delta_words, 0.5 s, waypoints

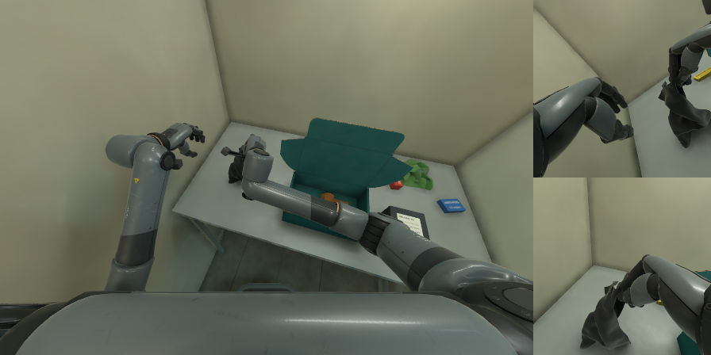R -82 491 472, -43 82 37, 37 -22 91, 0, tips 12 46 123, 24 49 124, 6 55 128, -12 43 118. L -238 431 439, 12 92 37, -26 39 -88, 36, tips 16 -21 124, 26 -73 125, 6 -73 124, -15 -73 121. Base. Head 0 54. Camera 684, 0 81 58, 100 0 0

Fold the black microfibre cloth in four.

R right 13 up 61 near 11 tipaway 2 ccw 4 tipright 16t510533482i498480490m500482491r500500500 L left 8 down 22 near 13 tipaway 0 close 1t500500500i500500500m500500500r500500500
